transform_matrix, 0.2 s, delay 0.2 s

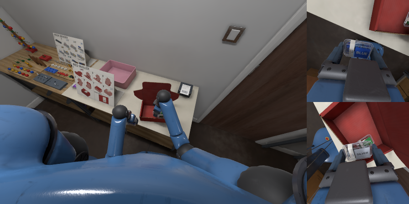R 456 34 134, 12 12 -99, 95 -30 8, 81. L 348 214 123, 19 0 -98, 0 -100 0, 81. Base. Camera 99 11 809, 53 9 -84, 16 -99 0
right matrix: 0.285 0.951 0.120 0.456 0.947 -0.299 0.117 0.034 0.147 0.080 -0.986 0.134; gripper: 0.081
left matrix: 0.982 0.001 0.187 0.348 0.001 -1.000 0.000 0.214 0.187 0.001 -0.982 0.123; gripper: 0.081
base: 0.000 0.000 0.000

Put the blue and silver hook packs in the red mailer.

right matrix: -0.069 0.997 0.017 0.485 0.997 0.069 0.015 0.070 0.014 0.018 -1.000 0.075; gripper: 0.078
left matrix: 0.982 0.001 0.186 0.348 0.001 -1.000 -0.001 0.214 0.186 0.002 -0.982 0.123; gripper: 0.079
